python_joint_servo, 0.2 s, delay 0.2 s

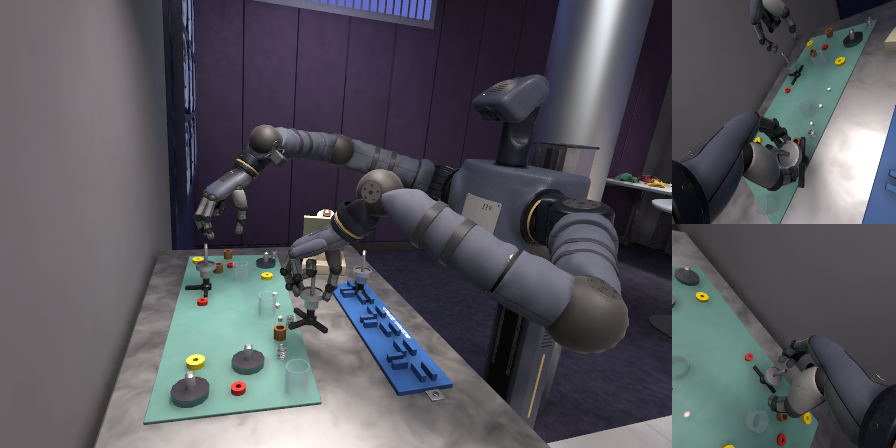R joints 105 25 -98 67 86 -62 28, 708 -120 1011, -1 0 -100, 96 27 -1, 52, tips 15 13 124, 24 80 126, 6 80 125, -10 40 66, -21 39 59. L joints 79 44 -63 101 75 -74 15, 578 138 974, 1 0 -100, -78 63 -1, 37, tips 15 -20 125, 24 -72 125, 6 -72 125, -10 -42 56, -22 -42 51. Torso joints 600. Base. Camera 777 749 1281, -35 -90 -27, -94 34 8
right.servo_j([1.837, 0.443, -1.703, 1.161, 1.508, -1.079, 0.496])
right.gripper.move(0.052)
right.move_thumb(0.015, 0.013, 0.124)
right.move_index(0.024, 0.080, 0.126)
right.move_middle(0.006, 0.080, 0.125)
right.move_ring(-0.010, 0.040, 0.066)
right.move_little(-0.021, 0.039, 0.059)
left.servo_j([1.381, 0.766, -1.102, 1.764, 1.316, -1.292, 0.267])
left.gripper.move(0.037)
left.move_thumb(0.015, -0.020, 0.125)
left.move_index(0.024, -0.072, 0.125)
left.move_middle(0.006, -0.072, 0.125)
left.move_ring(-0.010, -0.042, 0.056)
left.move_little(-0.022, -0.042, 0.051)
torso.move(0.600)
base.move(0.000, 0.000, 0.000)

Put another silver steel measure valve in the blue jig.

right.servo_j([1.760, 0.359, -1.629, 0.892, 1.596, -1.049, 0.168])
right.move_thumb(0.014, 0.014, 0.124)
right.move_little(-0.021, 0.039, 0.060)
left.servo_j([1.277, 1.055, -0.990, 2.004, 1.586, -1.280, -0.020])
left.gripper.move(0.022)
left.move_thumb(0.016, -0.036, 0.121)
left.move_index(0.023, -0.063, 0.123)
left.move_middle(0.006, -0.063, 0.122)
left.move_ring(-0.011, -0.042, 0.056)
left.move_little(-0.021, -0.042, 0.051)
base.move(0.000, 0.000, 0.001)
